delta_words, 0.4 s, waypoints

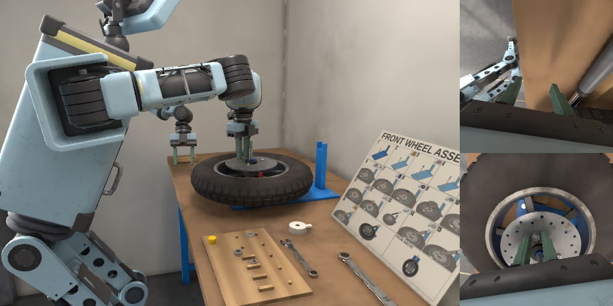R 41 298 1142, 0 100 0, 74 0 67, 22. L -200 379 1348, 2 91 -40, 100 1 7, 57. Base. Camera 449, 0 25 97, 100 2 0

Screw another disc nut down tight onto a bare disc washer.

R left 1 up 2 ccw 4 close 2 L right 0 B500500500
